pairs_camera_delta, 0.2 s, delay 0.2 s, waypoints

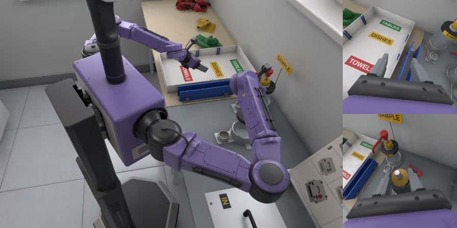R 345 -85 1004, 50 8 86, 73 50 -47, 44. L 157 -252 1293, 69 19 70, 44 66 -61, 62. Base. Camera 962, 0 -67 -74

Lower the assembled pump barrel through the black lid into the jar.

R: position x=+0 y=+52 z=+56 rotation rx=+0.0 ry=-0.3 rz=+0.2 grip=-6 | L: position x=+0 y=+0 z=-1 rotation rx=+0.1 ry=-0.1 rz=+0.2 | base forward=+0 left=+0 turn_left=+0.0
